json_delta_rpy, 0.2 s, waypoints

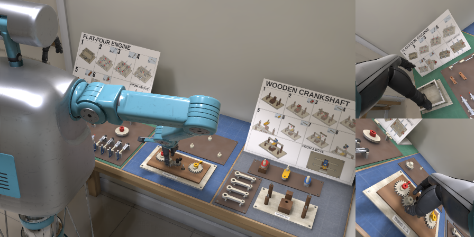R 310 -388 44, 0 0 -100, 100 -5 0, 24, tips 15 20 125, 15 74 126, 6 43 73. L 441 135 316, 0 0 -100, -100 0 0, 96, tips 15 12 123, 21 -106 124, 4 -106 125. Base. Camera -837 -711 1067, 79 21 -58, 27 -96 3

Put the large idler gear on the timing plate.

{"right": {"position": {"x": 4.5, "y": 2.2, "z": 14.0}, "grip": 0.28, "thumb": {"thumb_x": 0.1, "thumb_y": -2.1, "thumb_z": 0.0}, "index": {"index_x": -0.2, "index_y": 1.9, "index_z": 0.3}, "middle": {"middle_x": -0.1, "middle_y": 0.1, "middle_z": 0.4}}, "left": {"position": {"x": 0.0, "y": 0.1, "z": 0.0}}, "base": {"forward": 0.0, "left": -0.3, "turn_left": 0.0}}
